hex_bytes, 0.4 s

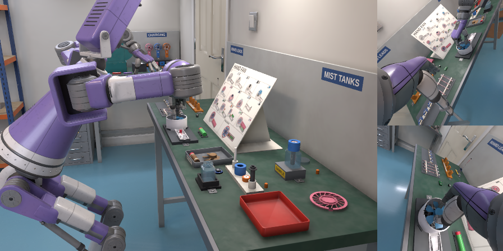R -59 416 1425, -1 100 0, 30 1 95, 11, tips 15 27 124, 15 63 125, 7 44 66, -10 42 59. L -214 293 1681, 0 100 0, -93 0 37, 96, tips 15 12 123, 21 -106 124, 4 -106 125, -13 -107 122. Base. Camera 480, 0 31 95, 100 1 0

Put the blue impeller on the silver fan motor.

8008007E2800800800DA98017798187F4875817801801814800800800800800800800800800000800800800800800800800800800800800800800800800
